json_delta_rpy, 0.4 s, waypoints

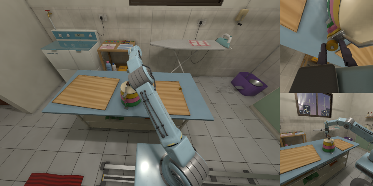R 678 251 182, 0 0 -100, -75 67 0, 31. Base. Camera 19 188 675, 67 3 -74, 4 -100 0

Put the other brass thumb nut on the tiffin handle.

{"arm": {"position": {"x": 1.4, "y": -12.5, "z": 34.0}, "rotation": {"roll": 0.0, "pitch": 0.0, "yaw": 3.9}}}
